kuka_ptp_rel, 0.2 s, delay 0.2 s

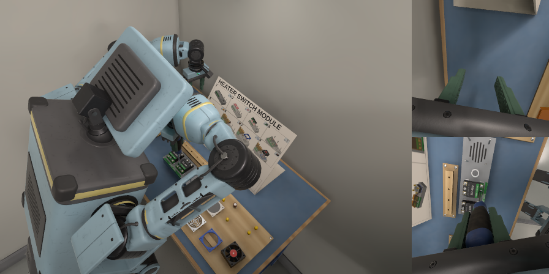R joints 151 14 -99 115 -59 76 155, 338 3 203, 1 1 -100, -87 -50 -2, 29. L joints 124 43 -95 75 96 -92 122, 600 317 126, 1 0 -100, -100 0 -1, 51. Torso joints 415. Base. Camera 79 -554 973, 36 53 -76, 85 -53 4

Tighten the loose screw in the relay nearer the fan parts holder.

R: PTP_REL {A1 0.75, A2 -0.15, A3 1.14, A4 -1.08, A5 1.18, A6 1.45, A7 -1.33}
R: GRIP(0.0)
L: PTP_REL {A1 0.04, A2 0.12, A3 0.01, A4 0.24, A5 0.00, A6 0.00, A7 0.12}
